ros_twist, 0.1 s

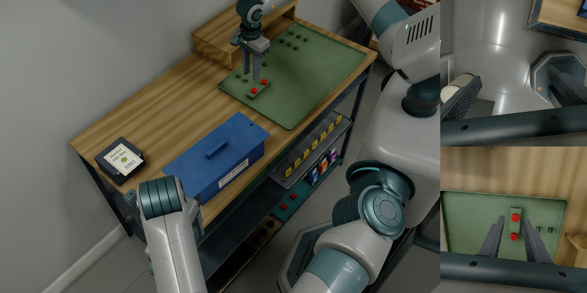R 573 -279 134, 0 1 -100, 94 -33 -1, 35. L 391 449 272, 0 0 -100, 9 -100 0, 128. Base. Camera 116 669 1087, 34 -51 -79, -88 -47 -8

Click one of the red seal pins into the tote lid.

right_twist: {linear: {x: -0.003, y: -0.010, z: -0.143}, angular: {x: 0.00, y: 0.00, z: 0.00}}
right_gripper: {position: 0.035}
left_twist: {linear: {x: 0.000, y: 0.000, z: 0.000}, angular: {x: 0.00, y: 0.00, z: 0.00}}
left_gripper: {position: 0.128}
cmd_vel: {linear: {x: 0.000, y: 0.000}, angular: {z: 0.00}}
